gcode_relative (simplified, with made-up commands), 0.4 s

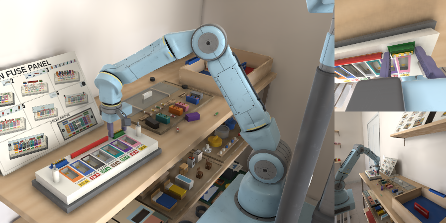R 542 193 69, 0 0 -100, -6 -100 0, 50. Base. Camera -158 892 677, 50 -73 -47, -81 -59 5

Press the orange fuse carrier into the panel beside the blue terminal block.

G91 G1 X-0.7 Y-20.4 Z27.1 A0.0 B0.0 C0.0 S30.8
